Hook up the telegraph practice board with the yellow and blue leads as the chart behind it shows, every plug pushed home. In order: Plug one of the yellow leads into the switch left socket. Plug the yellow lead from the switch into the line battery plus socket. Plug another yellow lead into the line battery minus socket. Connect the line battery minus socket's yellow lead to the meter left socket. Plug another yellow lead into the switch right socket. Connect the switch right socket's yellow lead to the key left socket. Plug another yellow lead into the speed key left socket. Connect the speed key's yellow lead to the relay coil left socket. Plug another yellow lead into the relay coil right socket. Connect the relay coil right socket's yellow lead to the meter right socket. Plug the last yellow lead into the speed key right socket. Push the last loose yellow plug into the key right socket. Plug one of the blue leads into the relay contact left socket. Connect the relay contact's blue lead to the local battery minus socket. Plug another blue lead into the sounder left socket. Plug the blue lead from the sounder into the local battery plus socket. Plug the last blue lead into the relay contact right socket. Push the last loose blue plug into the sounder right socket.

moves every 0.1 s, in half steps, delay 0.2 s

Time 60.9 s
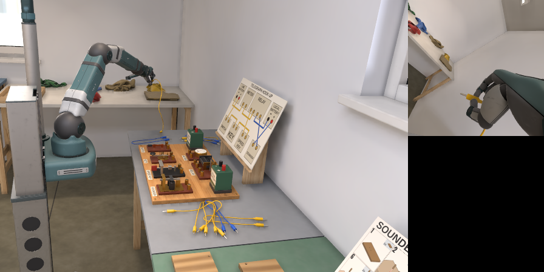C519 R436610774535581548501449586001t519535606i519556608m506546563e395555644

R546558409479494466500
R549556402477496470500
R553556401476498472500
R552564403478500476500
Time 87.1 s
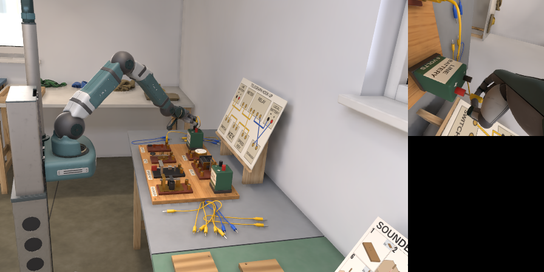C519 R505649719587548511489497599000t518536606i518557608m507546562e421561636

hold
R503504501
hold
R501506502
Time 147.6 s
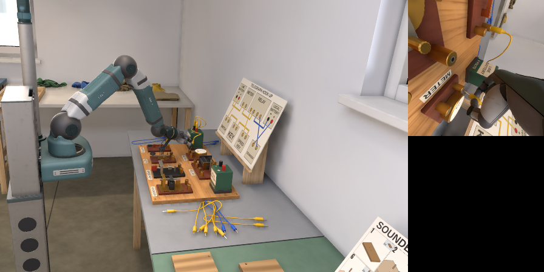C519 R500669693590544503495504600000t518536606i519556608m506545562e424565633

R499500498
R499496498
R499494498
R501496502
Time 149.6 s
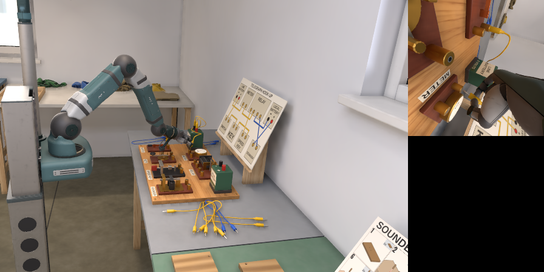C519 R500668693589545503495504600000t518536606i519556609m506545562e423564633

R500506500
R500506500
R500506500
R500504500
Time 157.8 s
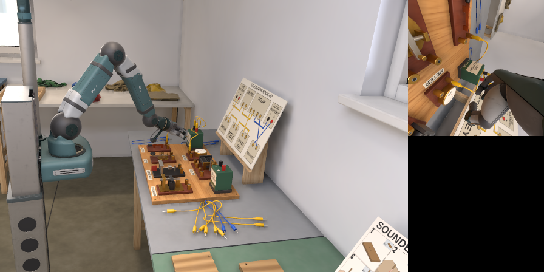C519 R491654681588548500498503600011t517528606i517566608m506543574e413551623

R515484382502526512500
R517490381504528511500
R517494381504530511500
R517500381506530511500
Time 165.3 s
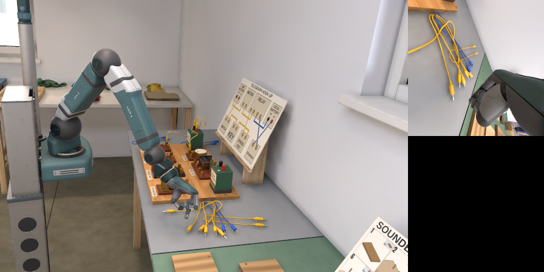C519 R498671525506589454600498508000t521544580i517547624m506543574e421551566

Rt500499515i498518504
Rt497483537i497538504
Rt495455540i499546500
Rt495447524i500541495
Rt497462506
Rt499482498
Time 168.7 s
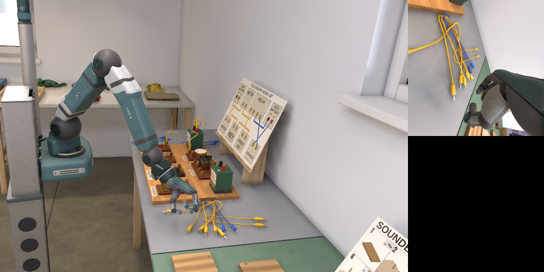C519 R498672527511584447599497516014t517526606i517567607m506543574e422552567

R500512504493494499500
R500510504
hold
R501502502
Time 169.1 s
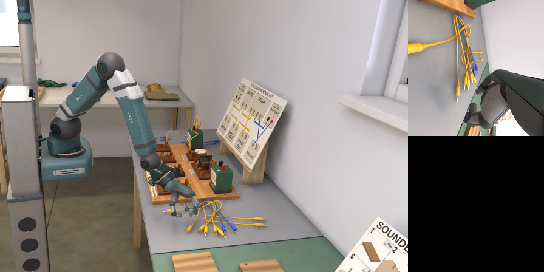C519 R498676528516579441597498524014t517526606i517567607m506543574e425554566

hold
hold
R503506501511508499500
R505512502522518499500t500504499i500497499m500500499
R507518501530524500500t500501500i500500501m500501500
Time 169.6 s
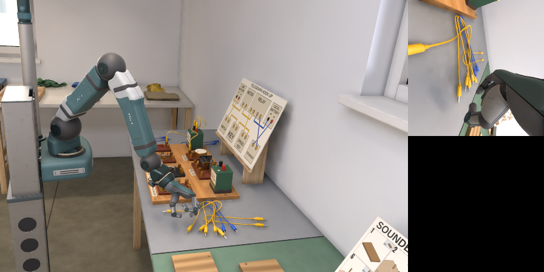C519 R498676528516579441597498524014t517526606i517567607m506543574e426555566

R507520501532526501500t500505499i500496499m500500499
R508522502533528502500t500499501i500500501m500500501
R508524502530528502500t500499501
R505530502528528501500
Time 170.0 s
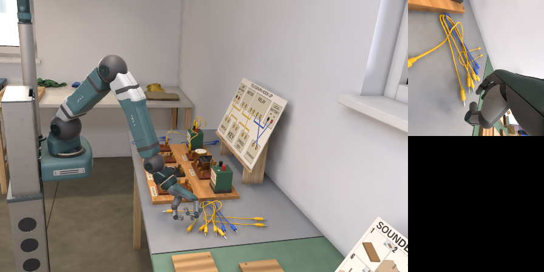C519 R499680529508590457600495507011t517529606i517566607m506544574e427556565

R505536502523524501500
R504530500514514501500
R500520500
R500514500
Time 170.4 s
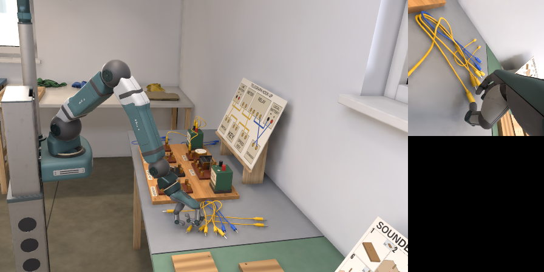C519 R501687530499597476599497485012t517528607i517566608m506543574e431560563

R500508500
R501504502
hold
hold
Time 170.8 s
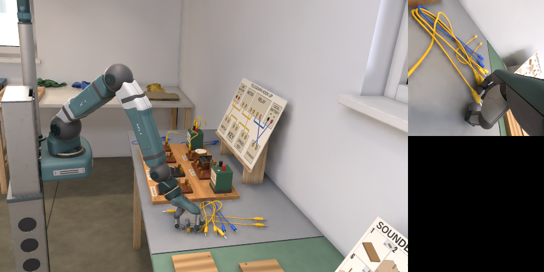C519 R501691530499598478599498483012t517528607i517566608m506543574e433563562

hold
Rt500505500i500495500
hold
Ri501495500
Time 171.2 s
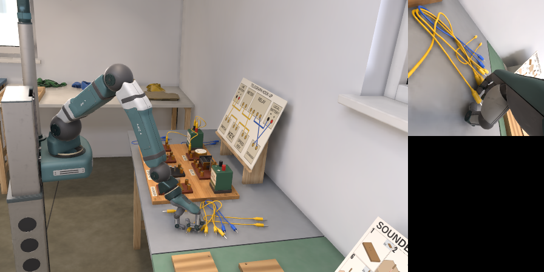C519 R501691530499598478599497483012t517528607i517566608m506543574e433563562

hold
hold
Rt501498500
Rt501506496i501491496m500500498
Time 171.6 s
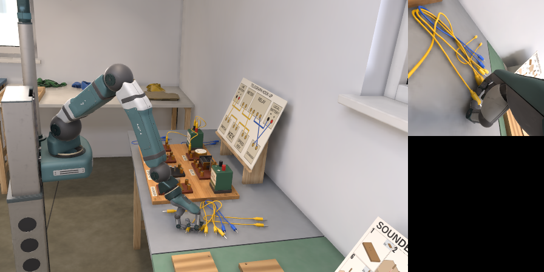C519 R501691531499598478599498483005t517533607i518561608m506543574e433563562

Rt502515492i503484491m500500497
Rt502516491i503485491m500500497
R499500498t501510495i502490495m500500497
Rt500507497i501492497m500500497
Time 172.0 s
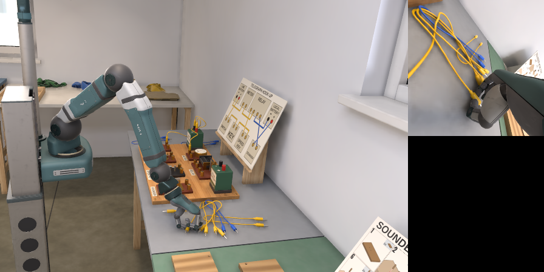C519 R501691531499598478599498483000t518535605i519557606m506543573e433563562

Rt500502499i500496499m500500497
R500502500494492501500t500499501i500499500m500500497
R500502500483480502500m500500497
R501502502476474502500
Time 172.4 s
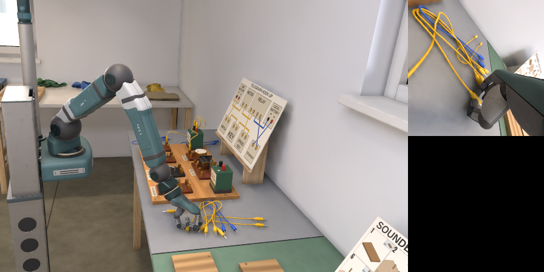C519 R501691530499598478599498483000t518535605i519557607m506544569e433563562

R501502502473472501500i500499500
R500502500472472499500t500499500m500500501
R500502500471472497500i500499500m500500503
R498504501470474498500
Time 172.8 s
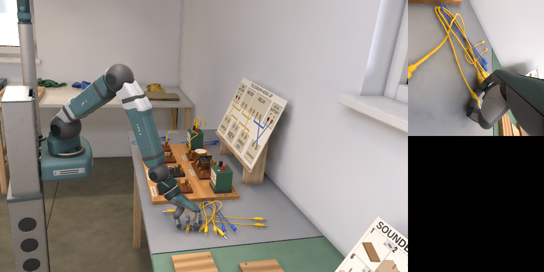C519 R501690530503593463600497501002t518534606i518558607m506544566e433563562

R498504501469474497500m500500503
R499504503475482496500m500500503
R500504500487492498500t500499501
Ri500499500
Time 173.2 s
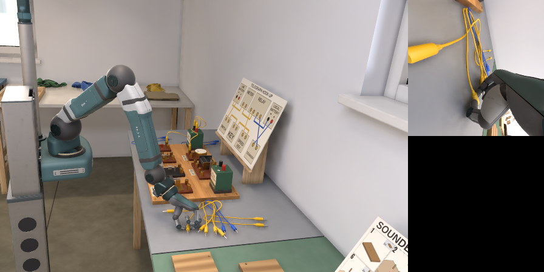C519 R501690530514582445598498522003t518533606i518558607m506543569e435564563

Rm500500501
R500504500500500500500
R500502500i500499500
R499500503t501500500i500499500m500500499
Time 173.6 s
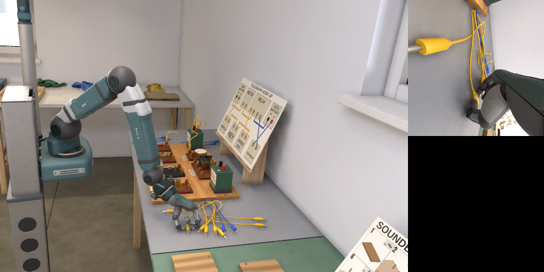C519 R501690530517579441597498525003t518533606i518558607m507543571e435565563

R499498503t500498500i500502500
hold
hold
Rt500501500i500502500m500500501
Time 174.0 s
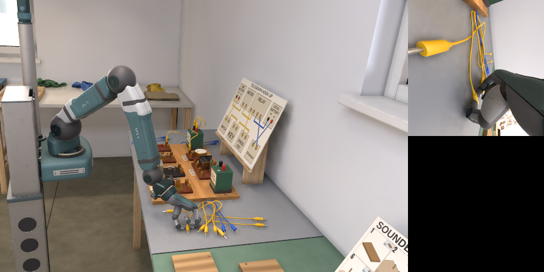C519 R501690530517579442597498526004t518532606i518559608m507543571e435564563

Rm500500502
Rt500505500i500495500m500500504
Ri500495500
Rt500502500i500498500
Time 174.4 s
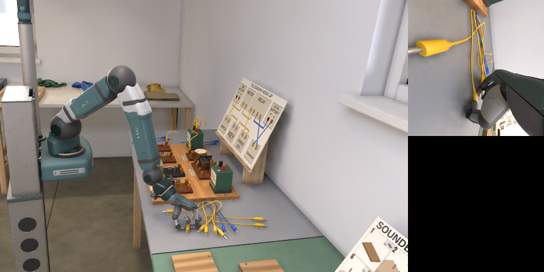C519 R501690530517579442597498526005t518532606i518561608m507543572e435564563

Rt501504498i501497498m500501499
Rt501509495i502492495m500500497
Rt502514491i503487491m500500497
Rt501514492i502487492m500500497
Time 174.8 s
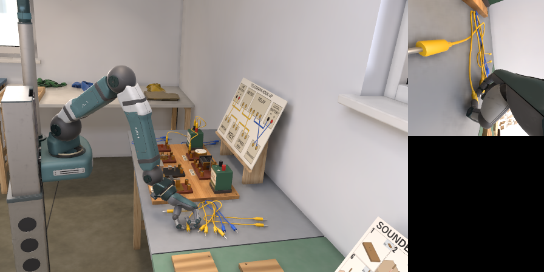C519 R501689530517579442597498526001t518534606i519558608m507543574e435564563

Rt501515492i503486492m500500497
Rm500500497
Rt502515492m500500497
Rm500500497
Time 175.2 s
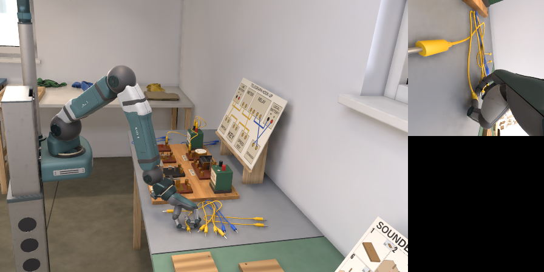C519 R501689530517579442597498526001t517535606i519558608m507543570e435564563

Rt503517490i503484490m500500497
R500496500t503518489i504483489m500500497
R500490500t504519488i504482488
R500482500m500501498
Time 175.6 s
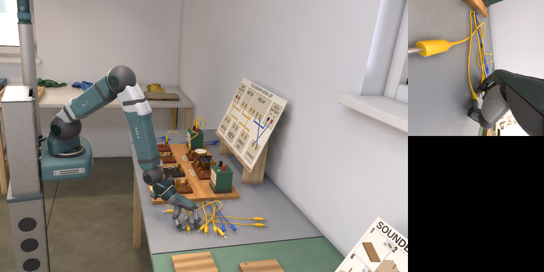C519 R501689530517579442597498526001t517535606i519558608m507543566e435564563

R500476500t503519488
R498468501m500501499
R500462500
R500466500
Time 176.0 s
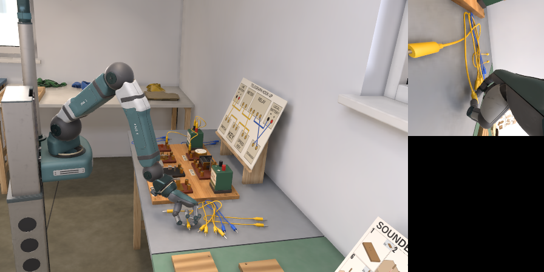C519 R501685530517579442597498526001t518535607i518558608m507544563e433562564

R500474500
R500484500
hold
R500500500
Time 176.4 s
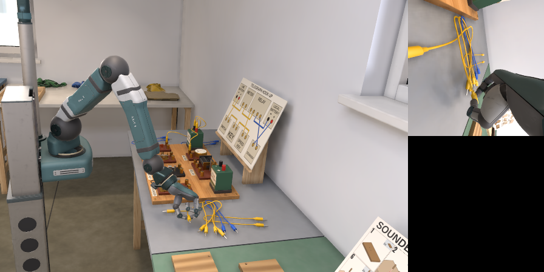C519 R501678530518579442597498526002t518535607i518558608m507545563e428557566

hold
R501498502
R503490505494494497500
R504478511485488494500
R506464519476482490500
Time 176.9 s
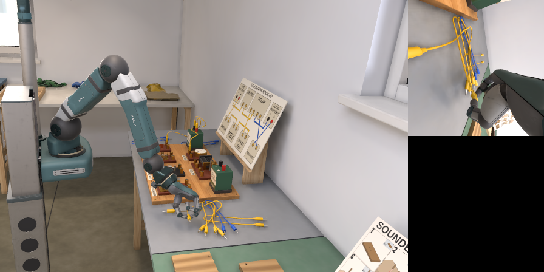C519 R501678530518579441596497526002t518535607i518558608m507545563e428556566

R510452526470478487500
R515444531466476484500
R515440533464476483500
R516436534464478483500
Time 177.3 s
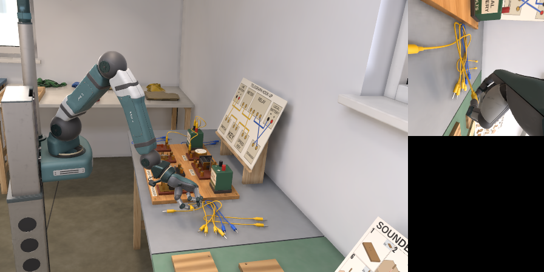C519 R504668534533564431591496540002t518535607i518558608m507545563e426554570

R517430536465480485500
R520426537466480484500
R520422537466482484500
R520418537469484485500
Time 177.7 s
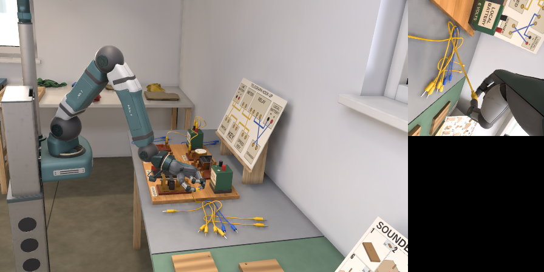C519 R508653542552539424583499556002t518535607i518558608m507545563e422550575

R520414537474486487500
R518410533480490488500
R516404530484490491500
R513400525487492493500
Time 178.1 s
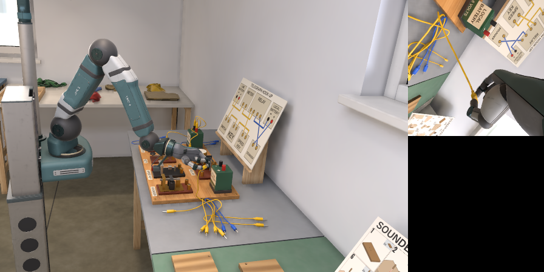C519 R513633550563517424576503564002t518535607i518558608m507545563e415545580

R511396521493494495500
R511396517496496497500
R508396514497496499500
R507394512
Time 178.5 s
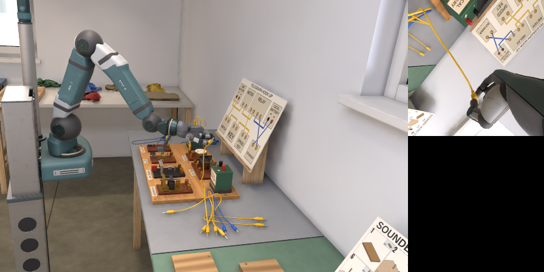C519 R516611555567507426573505568002t518535607i518558608m507545563e402538584

R507394512502498499500
R506396511502498499500
R504396507501498502500
R496394497504500503500
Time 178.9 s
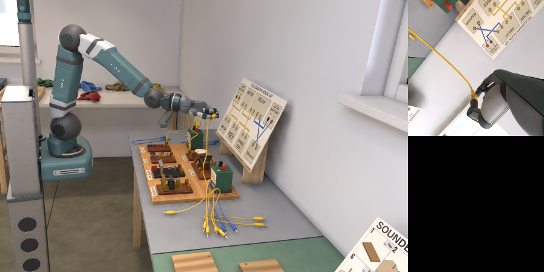C519 R518588557569507428572505569002t518535607i518558608m507545563e387535587

R486396487509504504500
R472406470513508507500
R461418453516514509500
R452432442522518511500
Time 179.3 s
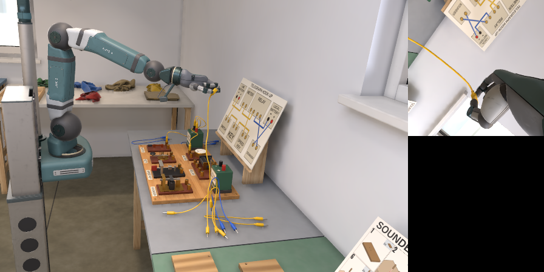C519 R516565556567512427573504568002t518535607i518558608m507545563e376534589

R448446435525520512500
R446452429525522512500
R446456429524524510500
R450460434521522509500
